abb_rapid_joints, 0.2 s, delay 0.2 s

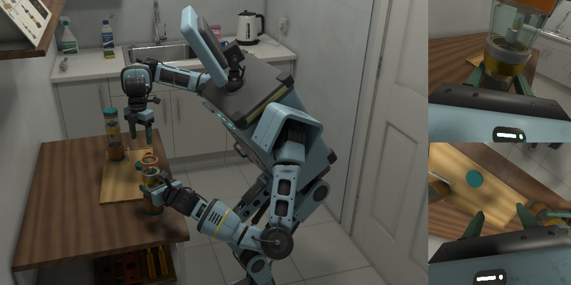R joints 137 41 -89 113 -76 95 -138, 456 -160 195, 1 1 -100, -52 86 1, 70. L joints 59 39 -40 118 -90 35 -39, 486 33 107, 29 -94 -15, -96 -29 -1, 58. Torso joints 323. Base. Camera 776 1268 939, -35 -81 -47, -91 41 -2
T_ROB_R: MoveAbsJ [137.2,40.8,-88.6,113.4,-75.6,94.7,-137.8], vmax, fine, tool0;
T_ROB_R: g_MoveTo 69.9;
T_ROB_L: MoveAbsJ [59.0,38.8,-40.0,117.9,-90.3,34.6,-39.5], vmax, fine, tool0;
T_ROB_L: g_MoveTo 57.6;
Set_torso [323.4];
Set_base [0.0,0.0,0.0];

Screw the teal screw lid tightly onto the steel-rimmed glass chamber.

T_ROB_R: MoveAbsJ [130.3,55.9,-92.2,121.1,-84.5,90.8,-145.2], vmax, fine, tool0;
T_ROB_R: g_MoveTo 72.9;
T_ROB_L: MoveAbsJ [58.9,38.7,-40.4,117.6,-90.7,34.7,-39.8], vmax, fine, tool0;
T_ROB_L: g_MoveTo 46.9;
